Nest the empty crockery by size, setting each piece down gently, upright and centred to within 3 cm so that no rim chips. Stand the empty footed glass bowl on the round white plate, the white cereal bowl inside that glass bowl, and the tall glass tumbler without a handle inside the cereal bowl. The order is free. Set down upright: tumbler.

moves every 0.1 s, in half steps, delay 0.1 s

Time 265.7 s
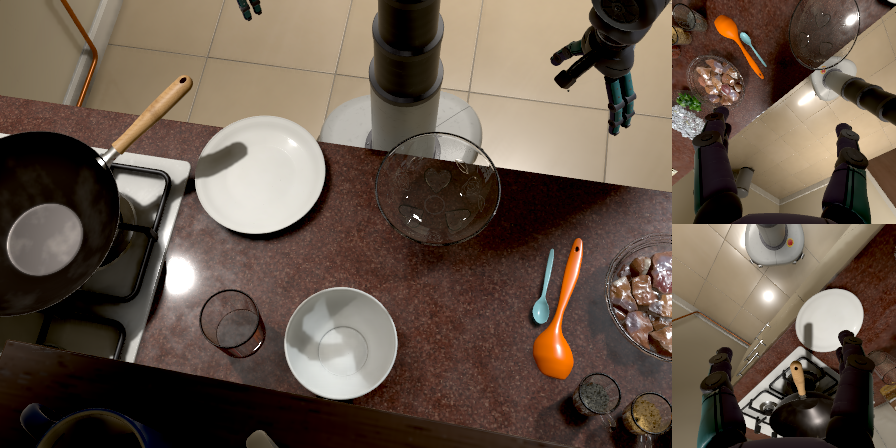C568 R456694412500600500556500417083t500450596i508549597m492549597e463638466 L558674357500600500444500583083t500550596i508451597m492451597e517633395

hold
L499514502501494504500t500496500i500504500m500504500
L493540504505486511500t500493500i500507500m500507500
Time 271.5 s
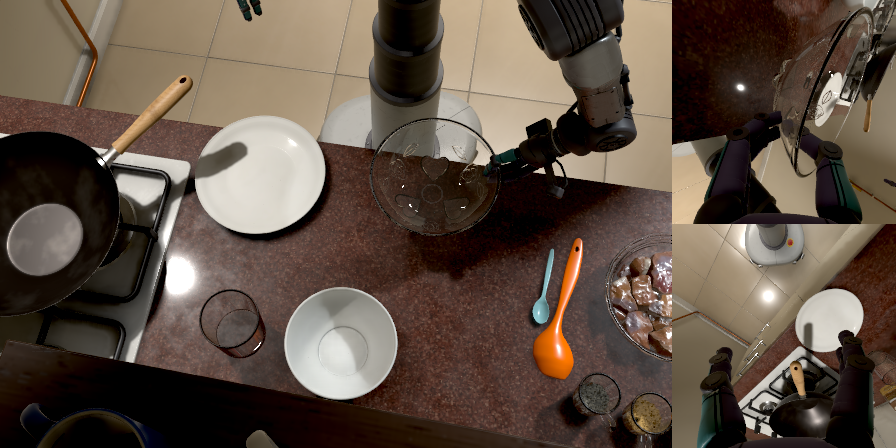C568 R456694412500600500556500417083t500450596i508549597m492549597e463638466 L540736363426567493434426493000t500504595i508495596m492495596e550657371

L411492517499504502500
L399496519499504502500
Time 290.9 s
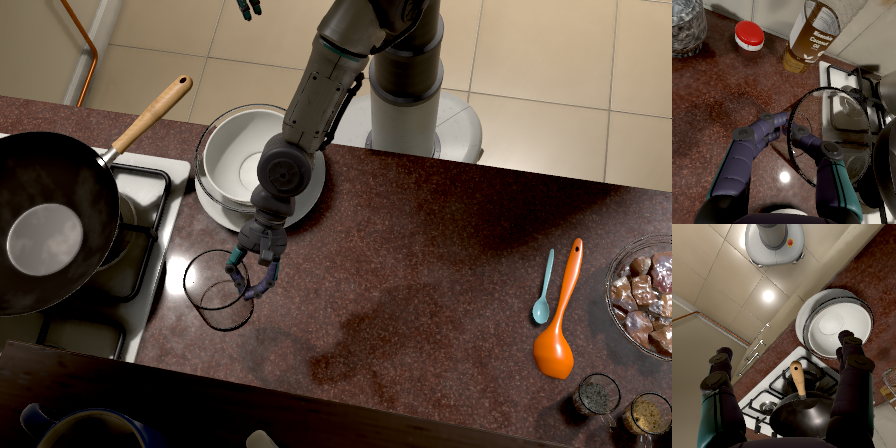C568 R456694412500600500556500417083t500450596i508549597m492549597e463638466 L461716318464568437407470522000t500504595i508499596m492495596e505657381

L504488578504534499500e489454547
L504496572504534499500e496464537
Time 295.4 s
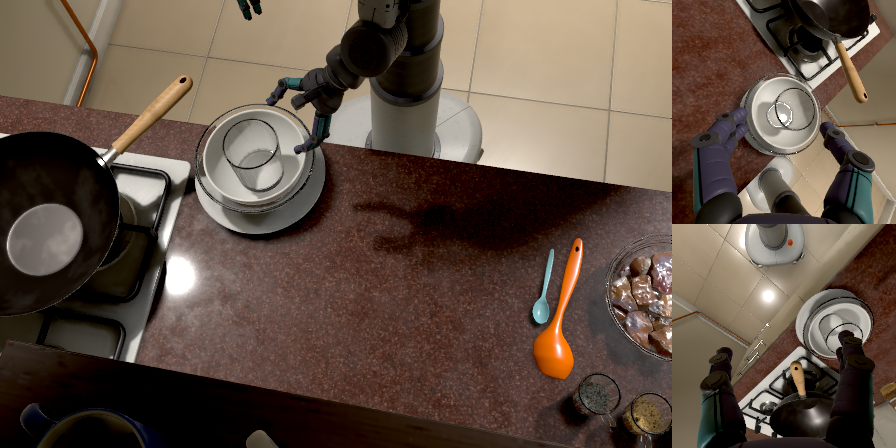C568 R456694412500600500556500417083t500450596i508549597m492549597e463638466 L475706368436575485447470579061t500536596i508465597m492464597e516629404

hold
hold
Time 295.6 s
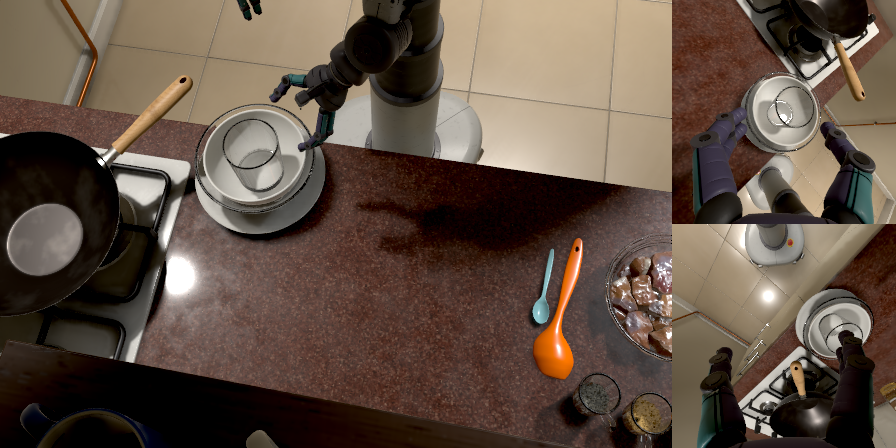C568 R456694412500600500556500417083t500450596i508549597m492549597e463638466 L475706369436575485447470579061t500537596i508465597m492464597e517628404

hold
hold
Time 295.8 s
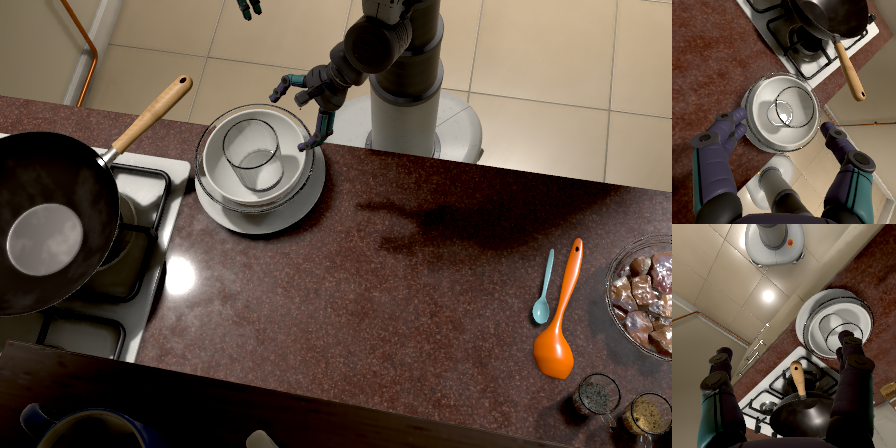C568 R456694412500600500556500417083t500450596i508549597m492549597e463638466 L475706369436575485447470579061t500537596i508465597m492464597e517628404

hold
hold
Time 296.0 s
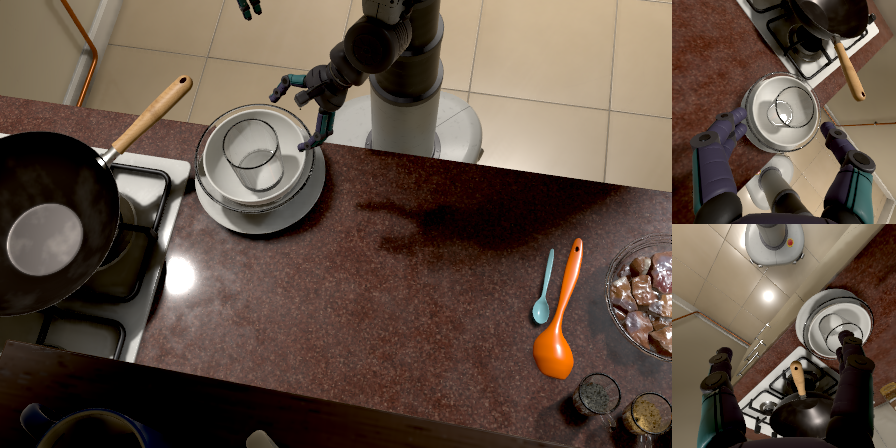C568 R456694412500600500556500417083t500450596i508549597m492549597e463638466 L475706369436575485447470579061t500537596i508465597m492464597e517628404

hold
hold
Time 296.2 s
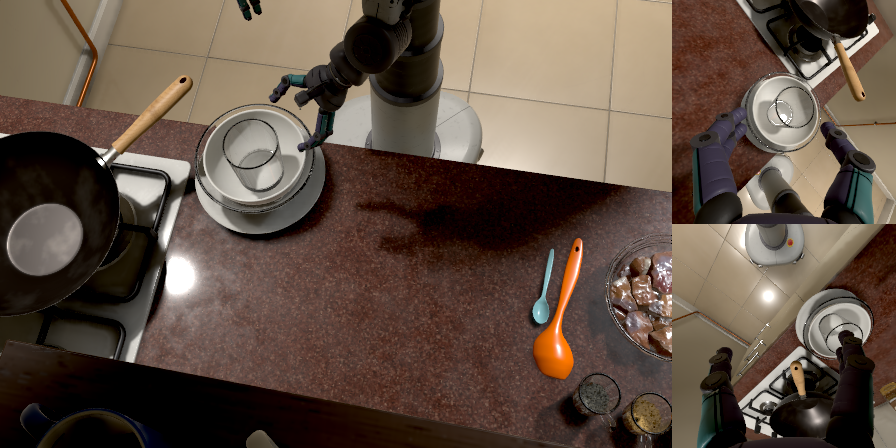C568 R456694412500600500556500417083t500450596i508549597m492549597e463638466 L475706369436575485447470579061t500537596i508465597m492464597e517628404

done
